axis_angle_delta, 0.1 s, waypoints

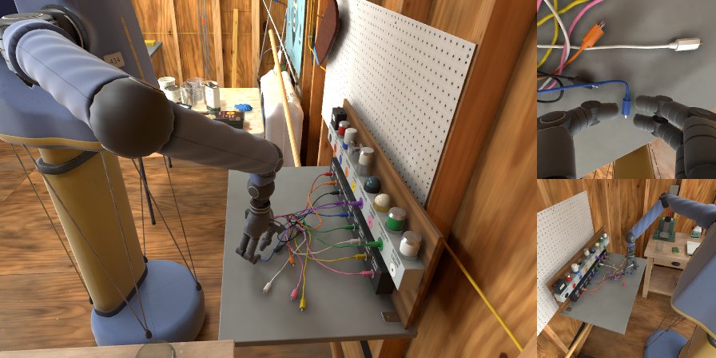R 643 -194 31, -5 2 -100, -36 -93 -1, 21, tips 0 -23 159, 15 21 160, -15 21 160. Base. Camera 874 -969 837, -21 81 -54, 97 26 1

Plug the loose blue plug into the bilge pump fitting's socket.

position: 0.1 -0.2 -2.2; rotation: 0.05 -0.02 -1.00 1.2; gripper: 2.0; thumb: 0.0 0.0 0.0; index: 0.0 0.2 0.0; middle: 0.0 0.0 0.0
base: 0.0 0.0 0.0
